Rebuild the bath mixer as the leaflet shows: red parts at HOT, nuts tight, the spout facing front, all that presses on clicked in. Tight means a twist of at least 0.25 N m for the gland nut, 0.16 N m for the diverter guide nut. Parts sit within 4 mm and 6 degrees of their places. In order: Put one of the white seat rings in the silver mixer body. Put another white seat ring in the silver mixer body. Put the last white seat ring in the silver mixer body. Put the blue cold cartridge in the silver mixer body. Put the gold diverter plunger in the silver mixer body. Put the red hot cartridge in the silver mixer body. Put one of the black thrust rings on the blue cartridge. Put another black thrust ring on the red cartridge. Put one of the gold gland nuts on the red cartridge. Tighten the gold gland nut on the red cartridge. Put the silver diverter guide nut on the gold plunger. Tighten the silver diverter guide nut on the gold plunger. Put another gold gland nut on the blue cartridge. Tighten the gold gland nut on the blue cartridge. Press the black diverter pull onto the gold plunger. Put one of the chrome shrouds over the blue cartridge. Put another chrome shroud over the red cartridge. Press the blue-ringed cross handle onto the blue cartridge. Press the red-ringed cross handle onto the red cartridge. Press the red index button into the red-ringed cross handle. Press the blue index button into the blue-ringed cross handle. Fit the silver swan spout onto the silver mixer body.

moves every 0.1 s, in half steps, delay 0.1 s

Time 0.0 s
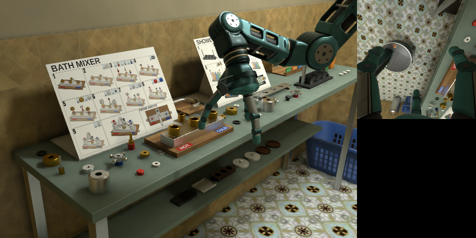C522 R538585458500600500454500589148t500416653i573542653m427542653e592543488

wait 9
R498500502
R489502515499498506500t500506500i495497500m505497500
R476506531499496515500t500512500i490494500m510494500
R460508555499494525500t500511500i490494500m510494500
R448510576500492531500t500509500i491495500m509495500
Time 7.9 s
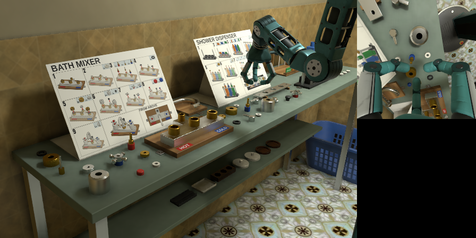C522 R575597588500600500497500400032t500475636i521512636m479512637e612562520

B506500519
B502500508
R504498501 B501500507
B501500513
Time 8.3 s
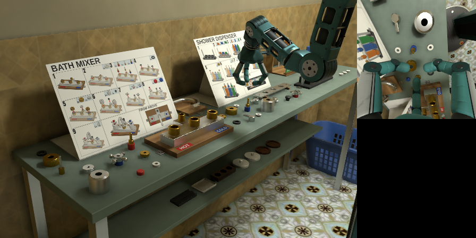C522 R571597586500600500501500400032t500475636i521512636m479512637e610562520

B502500523
R496500499 B503500531
B505500539
B506501546
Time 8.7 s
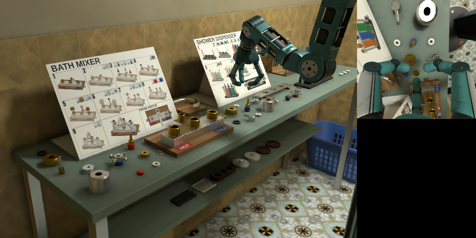C522 R563597581500600500509500400032t500475636i521512636m479512637e607562519

B506501554
B506501560
R500500498 B507501565
B508501570
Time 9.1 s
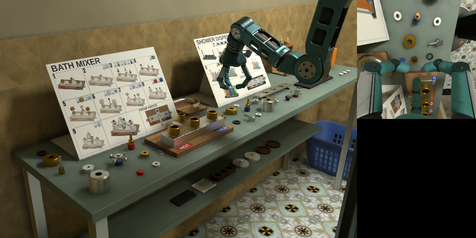C522 R548597569500600500526500403032t500475636i521512636m479512637e602562515

B509501575
B509501578
B509501581
B509501584
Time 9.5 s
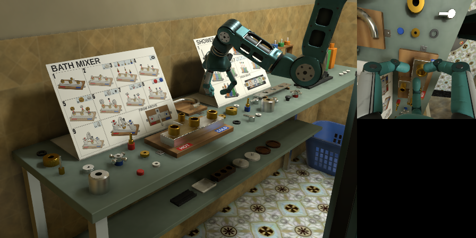C522 R531597549500600500547500412032t500475636i521512636m479512637e597562509

B509501586
B509501587
B509501586
B509501585
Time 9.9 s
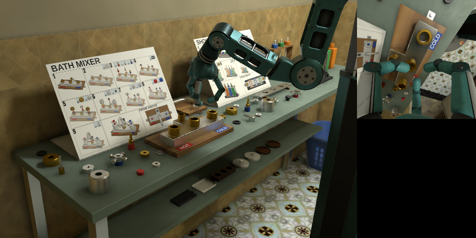C522 R519597523500600500567500426032t500475636i521512636m479512637e593562500

B509501583
B509501581
B509501577
B508501572
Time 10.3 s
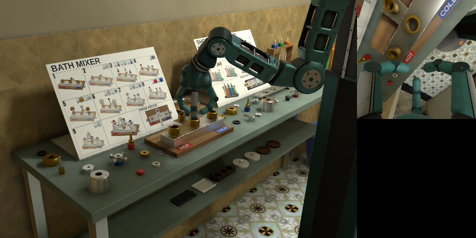C522 R514597497500600500583500444032t500475636i521512636m479512637e591562492

B507501567
B506501562
B506501557
B505501550
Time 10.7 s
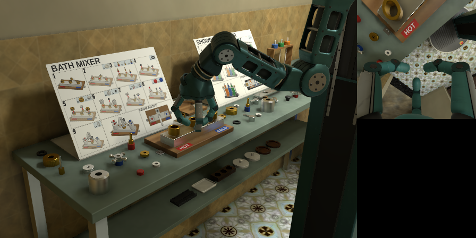C522 R514597476500600500592500460032t500475636i521512636m479512637e591562485

B505501542
B504501534
R498500502 B503501526
B501501518
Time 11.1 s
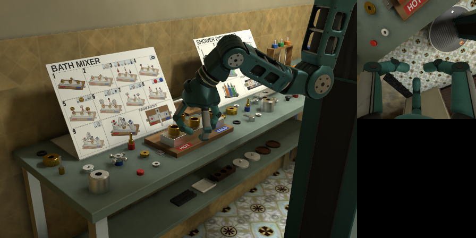C522 R516597464500600500595500470032t500475636i521512636m479512637e591562482

B501501510
hold
hold
hold
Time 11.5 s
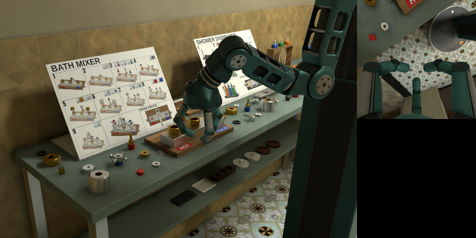C522 R516597463500600500596500472032t500475636i521512636m479512637e591562481

R485508507500502500500 B500500500
R469518517500506500500
R445530529500510500500
R426540537500514500500
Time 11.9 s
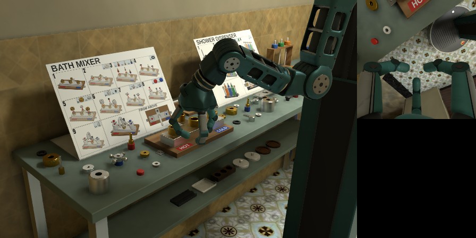C522 R510601466500600500595500468032t500475636i521512636m479512637e587561480

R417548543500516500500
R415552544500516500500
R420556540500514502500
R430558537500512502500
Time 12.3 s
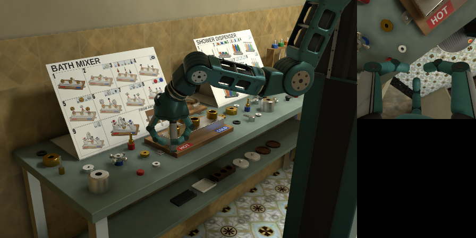C522 R493611475501600500591499458032t500475636i521512636m479512637e573558480

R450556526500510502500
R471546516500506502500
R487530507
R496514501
